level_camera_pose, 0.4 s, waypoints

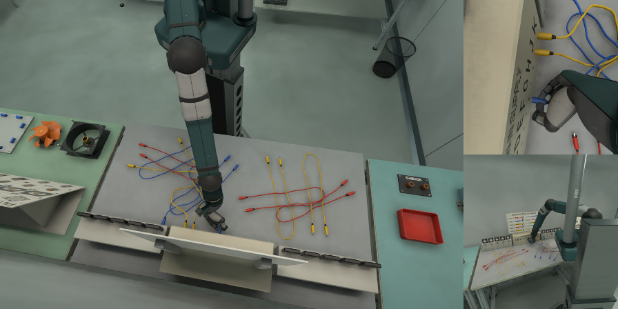R -48 903 135, 49 52 -70, -54 81 22, 0, tips 16 35 105, 19 55 109, 6 45 63. Base. Camera 943, -1 90 44, 100 1 0
R488726284549552430446581522000t500500500i500500500m500500500 B500500500

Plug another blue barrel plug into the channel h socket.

R488726282t503514493i503485489
